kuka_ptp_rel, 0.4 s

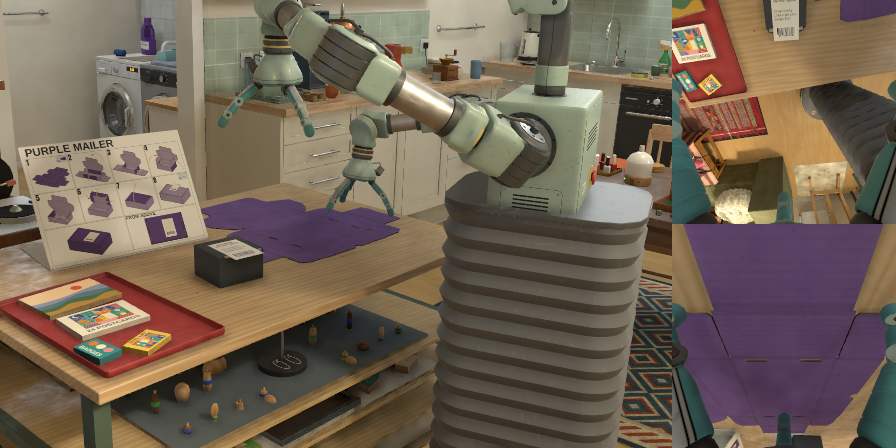R joints 78 48 -89 61 -110 87 35, 592 -395 923, 6 17 -98, -66 75 9, 142, tips 0 -105 130, 91 53 132, -91 53 132. L joints 125 38 -103 84 -109 127 -89, 509 243 1270, 0 0 -100, 0 -100 0, 142, tips 0 109 127, 94 -54 130, -94 -54 130. Torso joints 444. Base. Camera -227 1686 1587, 37 -88 -30, -92 -39 3

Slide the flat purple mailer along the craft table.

R: PTP_REL {A1 -2.74, A2 -1.24, A3 0.54, A4 -2.39, A5 0.60, A6 -2.69, A7 -0.44}
